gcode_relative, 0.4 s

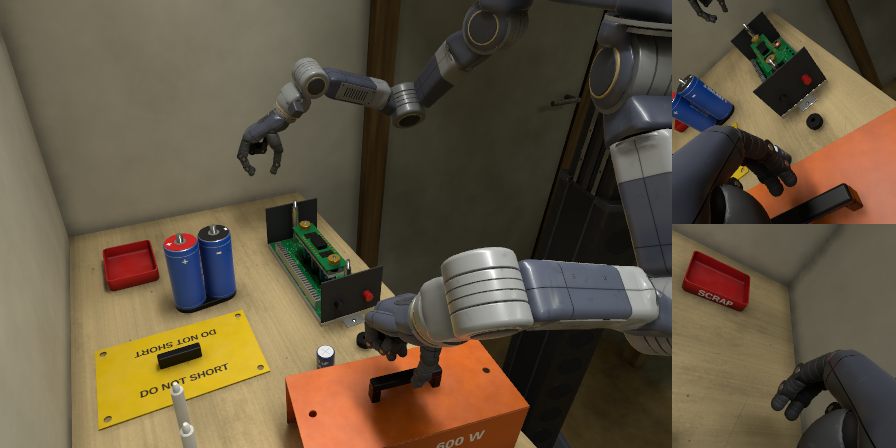R 569 -268 165, 0 0 -100, 99 -12 0, 34, tips 15 22 124, 24 71 125, 6 71 125, -10 40 66, -22 39 59. L 396 337 151, 0 0 -100, -25 97 0, 35, tips 15 -22 125, 24 -72 126, 7 -71 125, -10 -41 65, -22 -39 59. Base. Camera 563 734 611, -15 -85 -51, -99 16 3

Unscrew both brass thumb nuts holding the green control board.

T1 G91 G1 X0.0 Y0.0 Z0.0 A0.0 B0.0 C0.0 S34.2
T2 G91 G1 X9.8 Y-75.0 Z10.8 A0.1 B-0.1 C-16.9 S34.9
